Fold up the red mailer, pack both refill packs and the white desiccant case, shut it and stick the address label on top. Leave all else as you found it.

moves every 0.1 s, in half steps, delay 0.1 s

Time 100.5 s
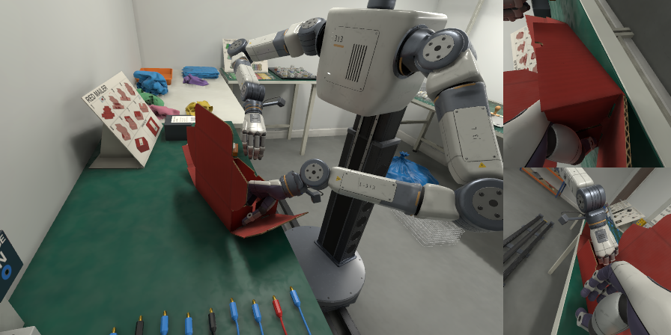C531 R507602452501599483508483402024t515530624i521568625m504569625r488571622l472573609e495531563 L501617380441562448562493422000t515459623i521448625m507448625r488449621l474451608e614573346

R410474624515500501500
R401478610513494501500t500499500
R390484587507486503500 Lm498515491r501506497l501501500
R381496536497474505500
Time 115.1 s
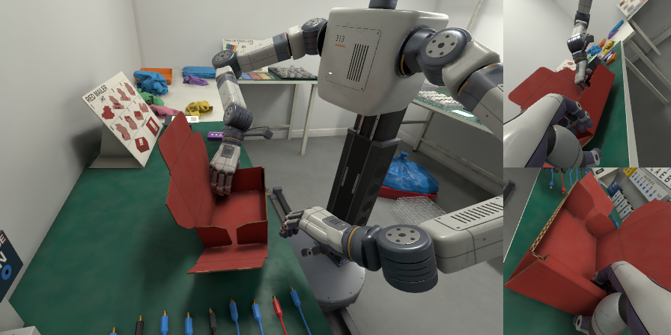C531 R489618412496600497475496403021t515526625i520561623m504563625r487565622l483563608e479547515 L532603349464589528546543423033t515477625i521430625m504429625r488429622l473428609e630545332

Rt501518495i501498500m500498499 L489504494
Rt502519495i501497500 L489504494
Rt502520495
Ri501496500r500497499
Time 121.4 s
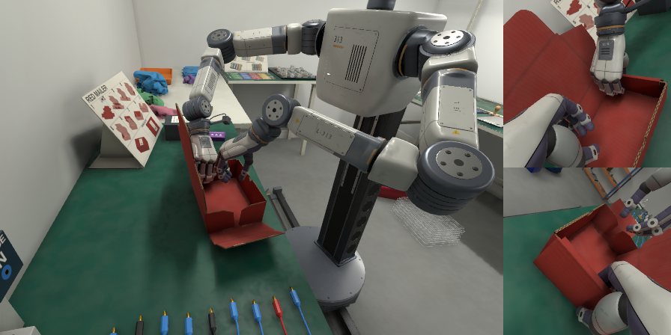C531 R470618427486599493549501413005t515537623i520557624m504556624r487556620l472556609e474530520 L494595397500600500598500479020t515471625i521436626m504436625r488435622l472433609e582553339

L478582484500524500500
L485596489500516500500
L495596497
L498580498
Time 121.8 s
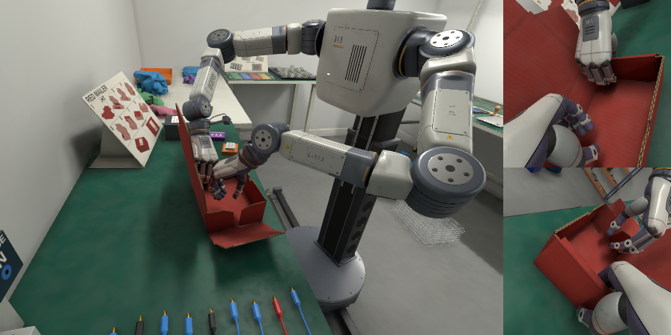C531 R470618427486599493549501413005t516537623i520557624m504556624r487556620l472555609e474530520 L490610394501600500595499468020t515471625i521436626m504436625r488435622l472433609e582556340

L500564500
R500500500500502500500 L500552500
R500502500499506504500t502512496i500486494m500497499 L500530502
R502500500498512511500 L504530499
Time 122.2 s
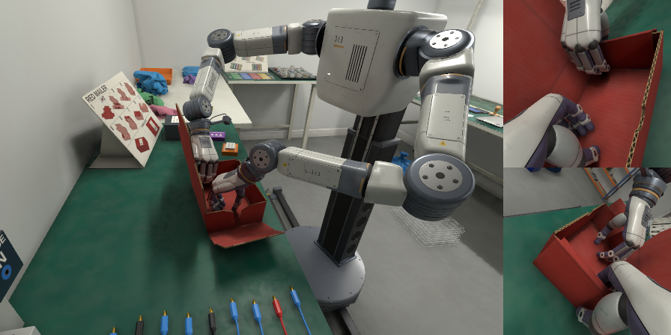C531 R470618427485599493548501412005t516537623i520557624m504556624r487556620l472555609e474530520 L490619395499600500595501467022t515473625i521436625m504436625r488435622l472433609e583561343

R502502500497516515500 Lt501498500
R502502502497516515500 L503530497t501497500
R503502503497514515500 L505530497500500500500
R507502503497512515500 Lt502496500
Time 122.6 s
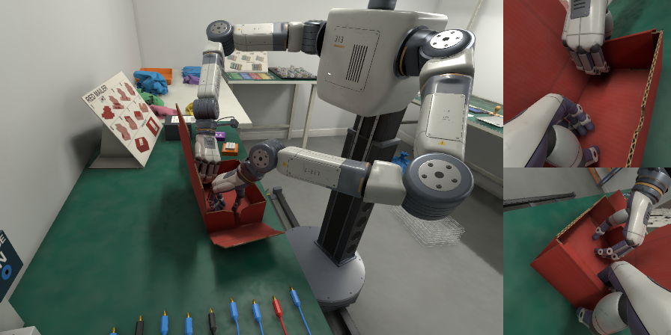C531 R470618427475597493539503408005t515537623i520556624m504556625r487556621l472555609e473523518 L490619395500600500595500467022t514473625i521436625m504436625r488435622l472433609e582561344

R509502502495508522500t504513496m500495498
R509502504494506528500e521586559
R507502505491504535500e528594563 L504530499t501496500
R508502507488502539500t505515495l501499500 Lt502495499
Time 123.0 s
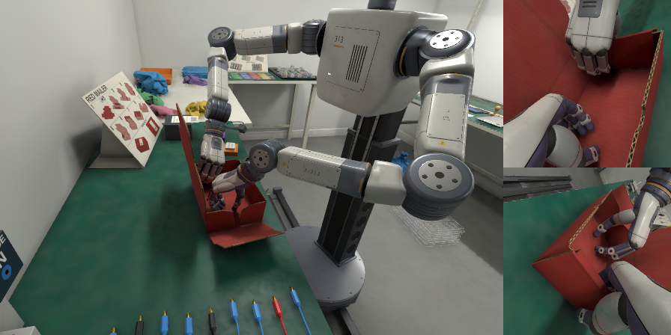C531 R471618427460591491534506406005t514536624i520555624m504556625r487556621l472556609e474528523 L490619395500600500594500467022t515473625i521436625m504436625r488435622l472433609e582561343

R508504507485500542500
R508504507484500540500 Lt502494499
R507506505485500536500
R505510505488500531500 Lm499500500
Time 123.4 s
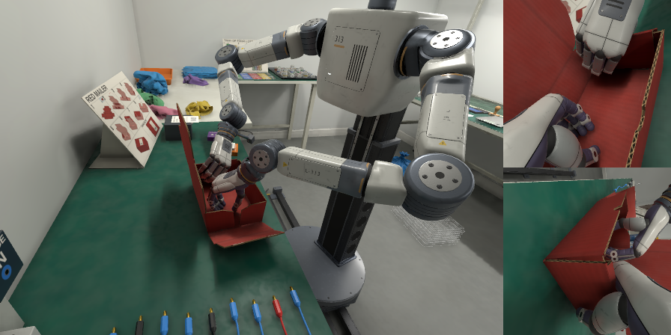C531 R471618428436575483532506405005t515536624i520555624m504556625r487556621l473555609e482547533 L490619395500600500594500467022t515473624i521436625m504436625r488435622l472433609e582561343

R505516505491500524500 Lt502493500
R505526505
R504534507t500520492i500494498
R504540507 Lt502494499
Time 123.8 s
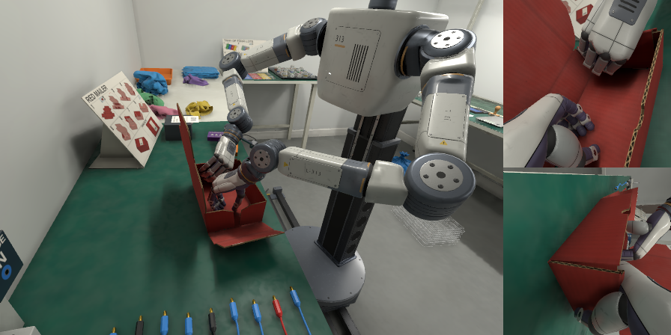C531 R471617427431570482530505405005t517535624i520554623m504555624r487556620l473555609e484551534 L490619395500600500594500467020t515471625i521435626m504436625r488435622l472433609e582561343

R502544508 Lt502494499
R502544508
hold
hold
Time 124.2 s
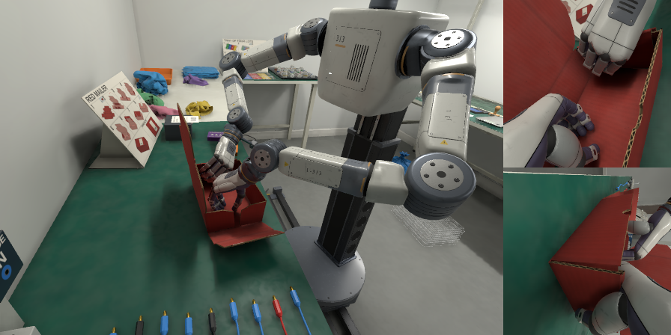C531 R471617427430569482531506405005t516534624i520554623m504554624r487556620l473555609e484551533 L490619395499600500594500467020t515470625i521435626m504436625r488435622l472433609e582561344

Rt501518494
Rt500508498i500498500m500499500
Rt500499500i500501500m500501500r500501500l500501500 Li500501500
Rt500498500i500503500m500503500r500503500l500503500
hold
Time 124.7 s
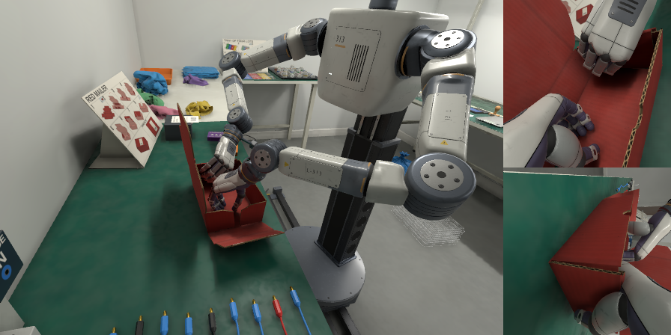C531 R472617427430569481531506405008t516532625i520554624m504555624r487556620l473555609e484550533 L490619395500600500594500467020t515470625i521435626m503436625r488435622l472433609e582561344

Ri500501500 Lt503495499
Ri500499500 Li500502499
Rt500502499
hold
Rt501503499 Li500500501
Lm501500500
Li500499500
Rt501503499 Lt503496499i500498500
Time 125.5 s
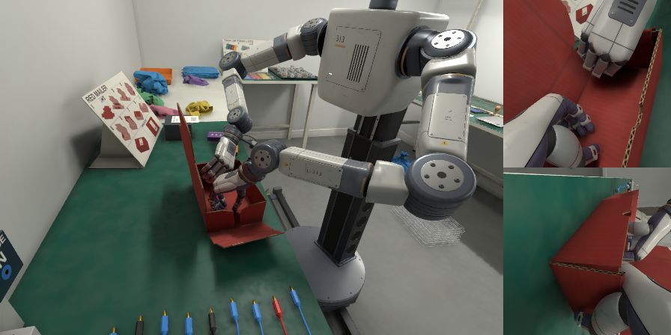C531 R472618427431569481531506405011t516531624i520555624m504557624r487559620l473558609e484551533 L491619394500600500594500467019t515470624i521437625m504436625r488435622l472433609e583561343

Rt501504499
R501540512t499502500i501500502m500497501r500498501l500495500 L498520500t503500500i500495501m500496500r500497500l500497500
R501530514495504507500t499501500 L498494500i500494500
R503520514i500498501m500496501r500497501 L498458500t503501500i500493500m499496500
R503512514i500495500m500495500r500496500 L496412499t501502501i500494501e495460477
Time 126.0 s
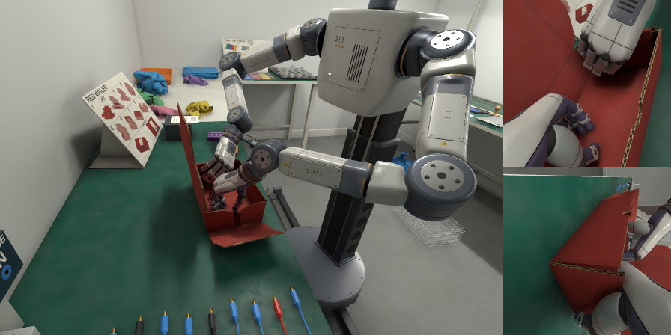C531 R472618427432571483530506405010t515531624i521555626m504555626r487557621l473553609e484551534 L490617394500600500594500467023t517470624i521432625m504432625r488432622l472430609e583560343

R502506510t500507499i500497499m500499499r500493500l500499500 L499388494497508505500t498503500i500500501m499500500
Rt501513496i499495497m500499498 L504400479490528510500t498503500i500502500m500501500
R503508503t502519494i499493496m500498498 L507432466485548516500t498502500
Rr501497499 L506466454480560519500
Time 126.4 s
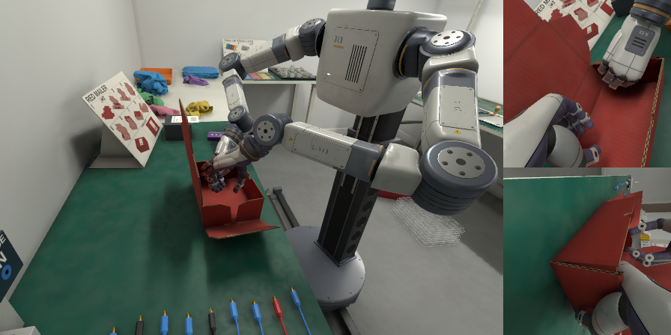C531 R472617428430569482529505405006t515533624i521554625m504554625r487552622l473552609e485552535 L491598391494600495588503453026t516473624i521432625m504432625r488432622l472430609e584550337

Rt501516495r501496498 L507488449478564519500i500501500
L507498449478566521500
L507500449478566521500
R501514504 L506504452478564521500
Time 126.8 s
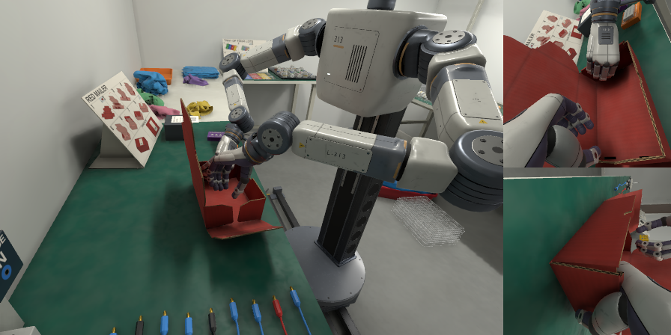C531 R472617428430569482530505405005t515534624i521554625m504554625r487552622l473552609e485552535 L492596381476596487560504420026t515474624i521433625m504433625r488432622l472430609e589545332

R501516504 L504514454481556518500
R501518504 L497538468488538513500
L492560481493520506500
R501518504 L490570492
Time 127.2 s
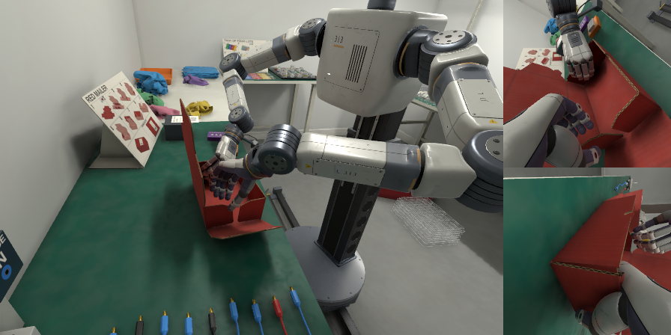C531 R472617428430569482530505405005t515534624i521554625m504554625r487552622l473552609e485552535 L491602374463592487535501406026t515474624i521433625m504433625r488432622l472430609e591546332

L489564496
L491558498
R501516504498500509500 L491548498e492516510
hold
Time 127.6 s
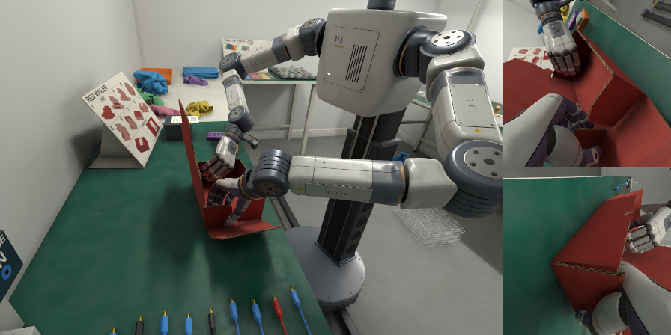C531 R472617428430570482530505405005t515533624i521553625m504553625r487552622l473552609e485552535 L489613374463592487534500406026t515474624i521433625m504433625r488432622l472430609e589551335

L498510498
Rr501495498
hold
Lt500497500i500503500m500503500r500504500l500504500
L497504505t500496500i500505500m500505500r500505500l500505500
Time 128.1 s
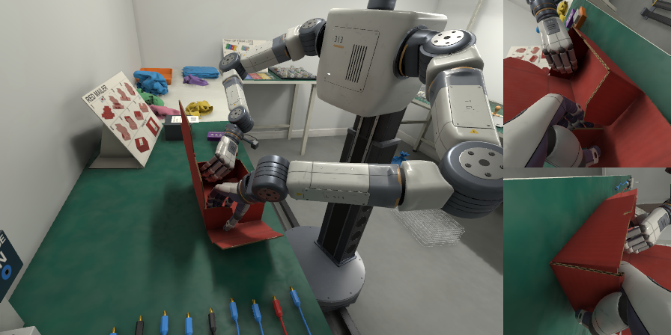C531 R472617428430570483529505405005t515533624i521553625m504553625r488552622l473552609e485552535 L489614374463592487534500406024t515473624i521434625m504433625r488433622l472431609e589551335

Ri500494498 L492504510500502500500t500496500i500505500r500505500l500506500
L492502510t500496500i500505500m500505500r500505500l500506500
Lt500497500i500505500m500505500r500505500l500506500
Ri499493497m500498499r501495497 Lt500496500i500505500m500505500r500505500l500506500
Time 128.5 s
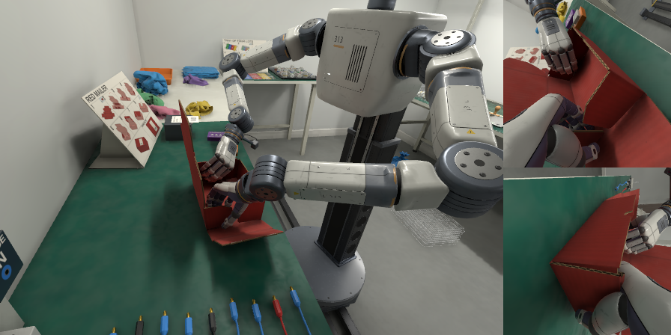C531 R472617428430570482530505405005t515534624i521554625m504554625r488552622l473552609e485552535 L488614375463592487534500406014t515468624i521440625m504439625r488439622l472438609e588552336

Lt500496500i500505500m500505500r500505500l500506500
Lt500496500i500505500m500505500r500505500l501506500
Rr500496498 Lt500496500i500506500m500505500r500506500
L498502500t500496500m500505500l500501500
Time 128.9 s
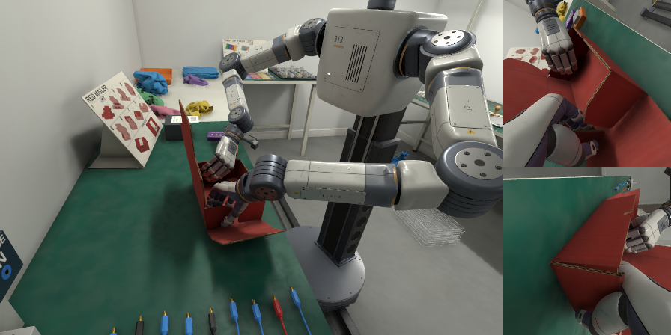C531 R472617428430570482530505405005t515534624i521553625m504554625r488552622l473552609e485552535 L488614375463592487534500406003t515464624i521446626m504445625r488445622l472445610e588552336

L498502500t501492497i500504498m501501499r500502499l500502499
Lt502481492i499509495m501503497r500504498
Lt503471486i499514493m501506496r501505498l501502499
Li499515493m500507496r501505498
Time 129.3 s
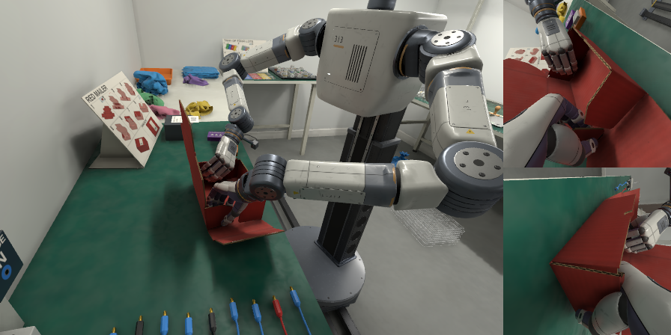C531 R472617428430570482530505405005t515534624i521554625m504554625r487552622l473552609e485552535 L488614375463592487533500406000t516460623i522448625m504447624r487447622l472447609e587552336

Li498516493m500508497
Lm500507497
L500502500500500500500
L500504500500500502500i497516492
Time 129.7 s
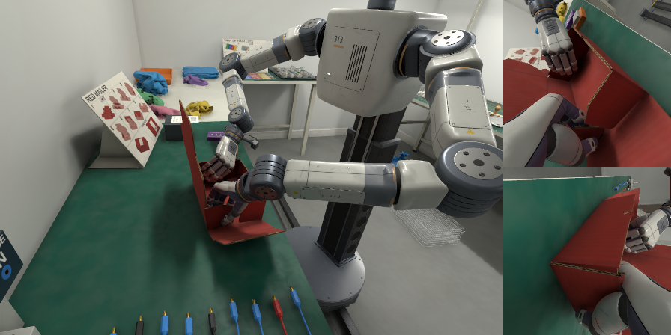C531 R472617428430570482530505405005t515534624i521554625m504554625r487552622l473552609e485552535 L488614375463592487533500406000t516460623i522448625m504448625r488448622l473447609e587552336

Rr501494497 L500508502499500504500
L501512504
L501514504499500504500
L500514502
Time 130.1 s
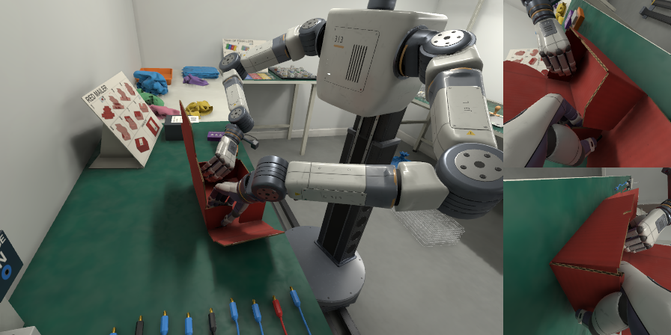C531 R472617428430570482530505405005t515534624i521553625m504554625r487552622l473552609e485552535 L489615376461591486533500406000t514460623i517448625m504448625r488448622l473448609e588552336

Rt500516495i500494498 L500512500
L498508500
Rl500499500
hold
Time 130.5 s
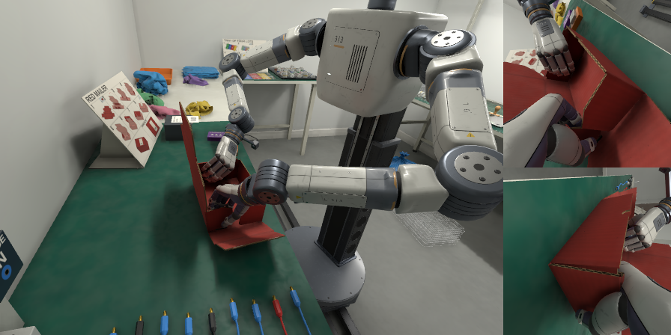C531 R472617428431570483529506404005t515533624i522553625m504554625r487552622l472552609e485552534 L489617376460591487533500406000t514460623i517448625m504448625r488449621l473448609e589553336

hold
R499506506t500510497i499497499m500499500r501496498 Lt505470485i503520490m501508496
R499498506t500502500i500499500m500499500r500499500l500500499 Lt506465480i502524488m501510495r500504498
R499496504t500498500i500502500m500502500r500502500l500502500 Lt506464479i501524487m501510494
Rt500497500i500503500m500504500r500504500l500503500 Lt505463478m501511494
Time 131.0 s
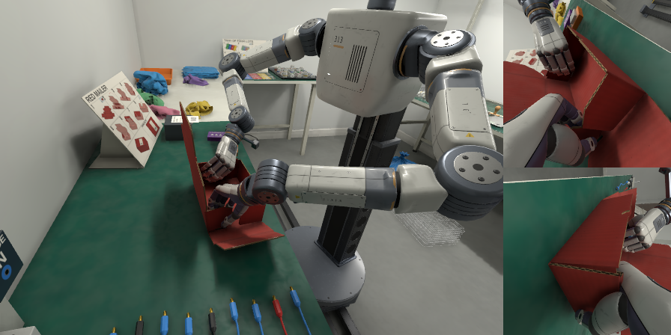C531 R472617428430569483529506405008t515532625i522555625m504555625r487554622l473553609e485552535 L488617376460591487533500406000t516460623i521448625m504448625r487449621l473448609e589553336

Rl500504500 Li498524487r501505498
L502504500
L502506500
Rt500499500i500499499 L502510500
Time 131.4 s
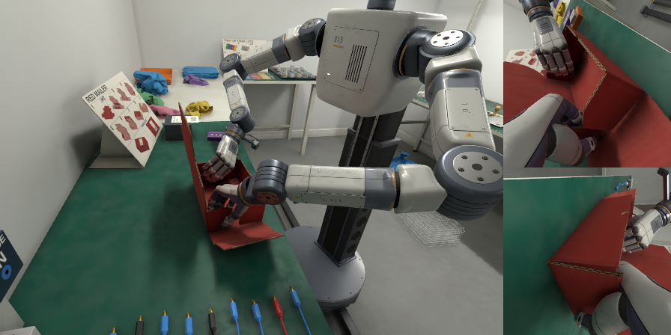C531 R472616428428567482529505405014t515530624i521558626m503558625r487557622l473556609e486552535 L489617376460591487533501405000t516460623i521448625m503449624r488449621l473448609e589553336

L502512500
L502514500
Ri500498499
Ri500497499
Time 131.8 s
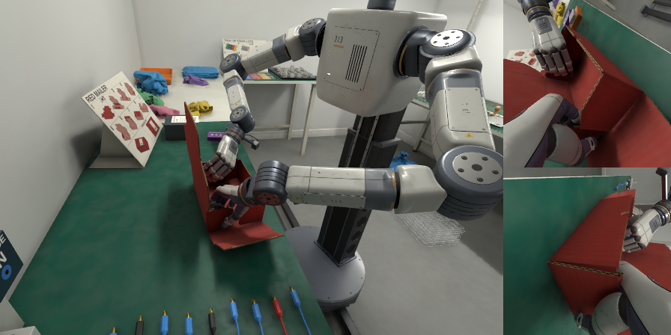C531 R472616428428567482529505405015t515529624i522559625m503558626r487557622l473557609e486552535 L489617376459590487533501405000t516460623i521448625m503449624r488450621l473448609e589554337

hold
L502510498500498498500
Ri500497499
hold
hold
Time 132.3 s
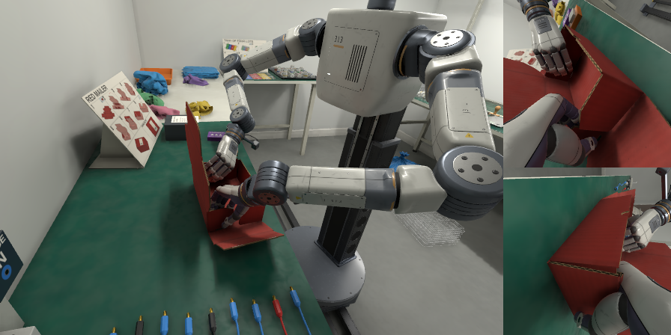C531 R472616428428567482529505405015t515529624i522558625m503558626r487557622l473557609e486552535 L489617376459590486533500406000t516460623i521448625m503449624r488450621l473448609e589554336

R499506506t500506500i499500500m501494500r501494500l500496500
R500508510498502502500i499501500
Rt500506500m500499499r500499499
R500510508t501507498i500497499m500498498r500496498l500501500
R500514508t502520492i499490496m500494496r501494498l501500500
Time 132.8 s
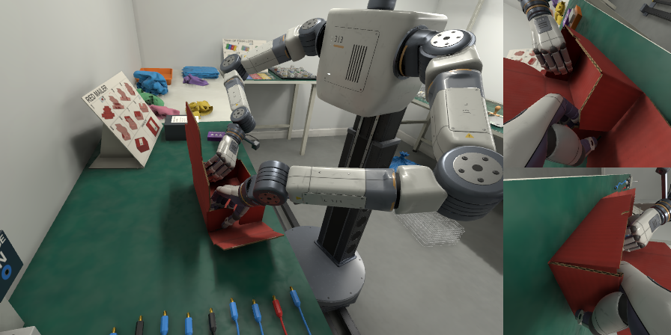C531 R472616428428567483528505404009t515534625i521559625m504556626r487555622l472554609e486553536 L489617376459590486533500406000t516460623i521448625m503449624r488450621l473448609e589554336

R500520508t504531485i499484493m501490495r501493497l501498499
R500524508t505533484i499486494m501490495r501492496
R500526508t505533483i499486494r501493497l500499500
R500526508498498502500r501494498l500499500
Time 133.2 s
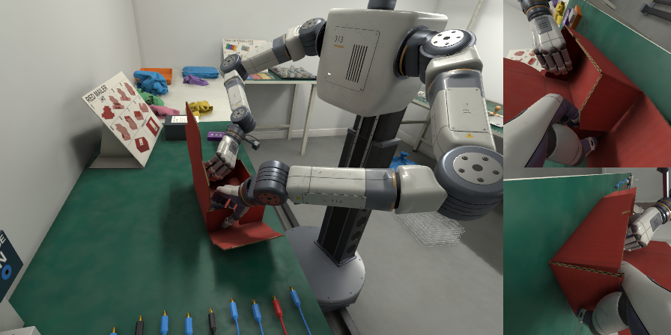C531 R472617428428567483528505404004t514536624i521554623m505555625r487554622l473553609e486553535 L489617376459590486533500406000t516460623i521448625m503449624r488450621l473448609e589554337

hold
hold
Rm500490496 L500508498t502471486i498519491m501508496r501503499
L500506498t501490497i499507498m501503499r500501500
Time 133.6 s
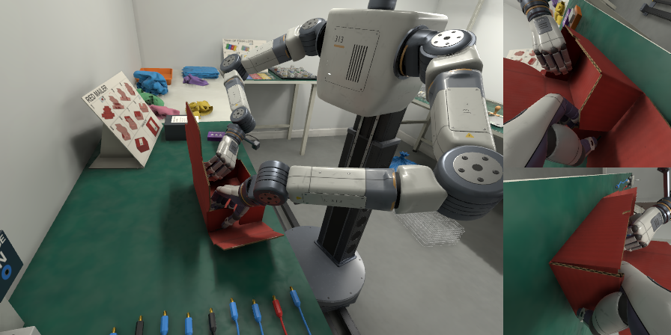C531 R472617429428568483528506404004t514536624i520554623m505554625r487554622l472553609e486553535 L489617376459590486533500406000t515460623i521448625m503449624r488450621l473448609e589554337

L500504498t500501500i500499500m500499500r500499500l500499500
L500498500t500502500i500496500m500497500r500497500l500496500
L502476502t500504500i500494500m499495500r500495500l500494500
L507446505505496497500t500515500i500483499m500486500r500478501l500487501
